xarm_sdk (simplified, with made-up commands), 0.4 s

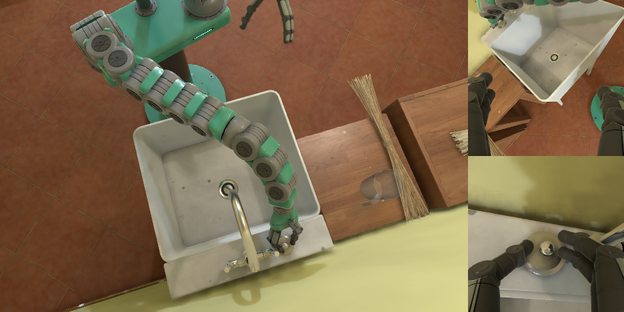R 999 -52 895, 68 -27 -68, -15 -96 23, 30, tips 0 -24 146, 12 23 147, -12 23 147. L 452 207 1143, 48 -48 -73, -86 -42 -28, 126, tips 0 75 145, 12 -74 147, -12 -74 147. Camera 863 -161 1893, -19 12 -97, 54 84 0
right.set_servo_cartesian([998.9, -52.5, 895.1, 161.3, -43.8, 4.5])
right.set_gripper_position(203)
right.move_thumb(0.0, -24.3, 145.8)
right.move_index(11.5, 22.9, 146.9)
right.move_middle(-11.5, 22.9, 146.9)
left.set_servo_cartesian([452.0, 206.7, 1143.2, -159.2, -38.2, -77.0])
left.set_gripper_position(850)
left.move_thumb(0.0, 75.2, 145.4)
left.move_index(11.5, -74.1, 146.5)
left.move_middle(-11.5, -74.1, 146.5)

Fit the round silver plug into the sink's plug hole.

right.set_servo_cartesian([999.8, -52.9, 888.1, 161.3, -43.8, 4.5])
right.set_gripper_position(201)
right.move_thumb(0.0, -24.4, 146.0)
right.move_index(11.5, 22.6, 147.0)
right.move_middle(-11.5, 22.6, 147.0)
left.set_servo_cartesian([452.0, 206.5, 1143.3, -159.2, -38.2, -77.0])
